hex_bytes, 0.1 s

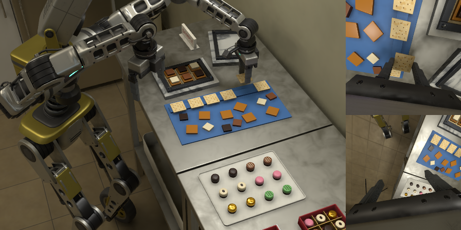R -116 1014 1196, 0 100 0, 59 0 81, 110. L 217 1259 1526, 0 100 -1, -27 1 96, 49. Base. Camera 1329, -3 69 72, 100 4 0

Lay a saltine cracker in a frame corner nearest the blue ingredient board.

8008008008008008000007FD9237F57F680484C972800800800
